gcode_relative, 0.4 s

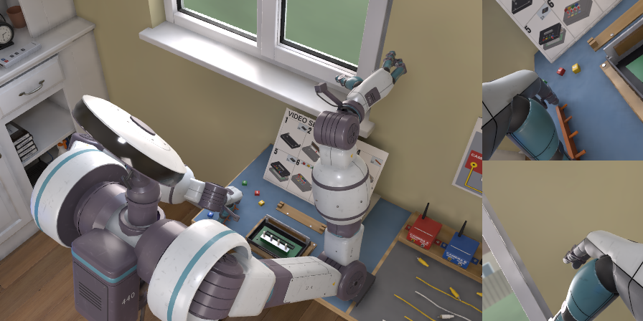R 701 -196 735, 79 55 -26, 61 -69 40, 119, tips 21 -14 152, 30 130 154, 6 130 155. L 550 174 24, -2 20 -98, -99 -11 0, 85, tips 22 14 152, 22 -129 153, 9 -54 93. Base. Camera -398 -633 1549, 56 43 -71, 60 -80 -1

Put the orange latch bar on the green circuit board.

T2 G91 G1 X-0.5 Y0.4 Z-1.3 A0.0 B0.0 C0.0 S80.0
T2 M100 (thumb) 0.0 -8.2 1.5
T2 M100 (index) 0.0 3.1 1.2
